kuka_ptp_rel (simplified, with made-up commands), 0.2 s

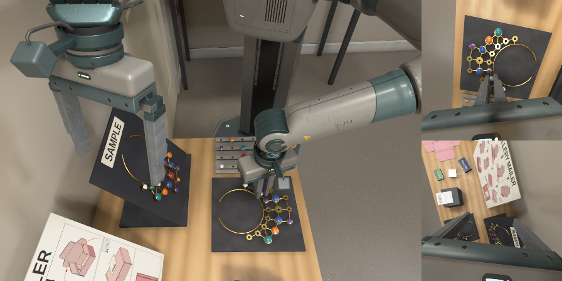R joints 103 0 -67 41 71 -103 38, 809 -30 352, 25 0 -97, 0 -100 0, 128. L joints 101 31 -120 102 95 -65 109, 602 166 21, 0 0 -100, 67 -74 0, 11. Torso joints 707. Base. Camera 961 211 697, -55 -28 -79, -40 91 -5

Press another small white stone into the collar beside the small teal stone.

L: PTP_REL {A1 -0.33, A2 -0.01, A3 -0.12, A4 -0.07, A5 -0.32, A6 0.24, A7 0.06}
L: GRIP(0.4)
